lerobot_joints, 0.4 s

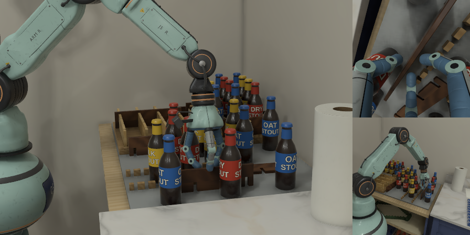R joints 19 35 93 -14 44 -99, 510 -229 79, 0 -21 -98, 0 98 -21, 32, tips 0 -24 147, 21 12 147, -20 12 146. Torso joints 317. Base. Camera 226 -1387 511, 17 95 -25, 98 -18 -3
{"j1.pos": 18.9, "j2.pos": 35.1, "j3.pos": 93.2, "j4.pos": -14.5, "j5.pos": 44.4, "j6.pos": -98.8, "grip.pos": 22, "thumb_x.pos": 0.0, "thumb_y.pos": -24.1, "thumb_z.pos": 146.7, "index_x.pos": 21.0, "index_y.pos": 12.0, "index_z.pos": 146.5, "middle_x.pos": -20.5, "middle_y.pos": 11.8, "middle_z.pos": 146.5, "t1.pos": 316.6, "forward.pos": 0.0, "left.pos": 0.0, "turn_left.pos": 0.0}

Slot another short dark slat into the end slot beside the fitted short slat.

{"j1.pos": 18.8, "j2.pos": 36.3, "j3.pos": 93.6, "j4.pos": -14.9, "j5.pos": 42.8, "j6.pos": -98.0, "grip.pos": 22, "thumb_x.pos": 0.0, "thumb_y.pos": -24.1, "thumb_z.pos": 147.1, "index_x.pos": 21.0, "index_y.pos": 12.1, "index_z.pos": 146.6, "middle_x.pos": -20.3, "middle_y.pos": 12.1, "middle_z.pos": 146.8, "t1.pos": 316.6, "forward.pos": 0.0, "left.pos": 0.0, "turn_left.pos": 0.0}
